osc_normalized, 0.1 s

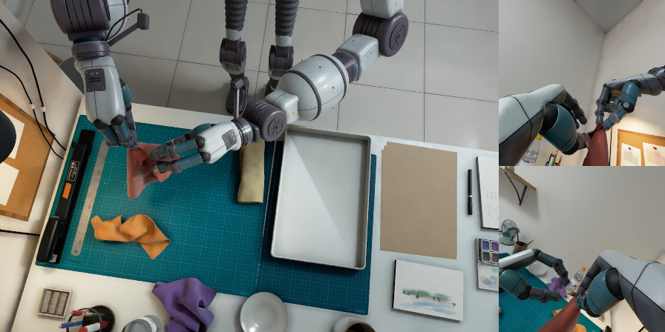R 690 -193 334, 32 15 -93, 92 19 35, 0, tips 21 47 152, 25 67 154, 9 56 78. L 700 -133 300, 33 -93 -17, -66 -10 -75, 20, tips 21 -38 153, 30 -78 154, 6 -78 155. Base. Camera 924 78 1038, -29 -3 -96, -14 99 1

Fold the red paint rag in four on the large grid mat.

[0.000, 0.000, 0.000, 0.000, 0.000, 0.000, 1.00, 0.000, 0.000, 0.000, 0.000, 0.000, 0.000, 0.000, 0.000, 0.000, -0.002, -0.003, -0.010, -0.068, -0.068, 0.002, 0.70, 0.000, 0.000, 0.000, 0.000, 0.000, 0.000, 0.000, 0.000, 0.000, 0.000, 0.000, 0.000]
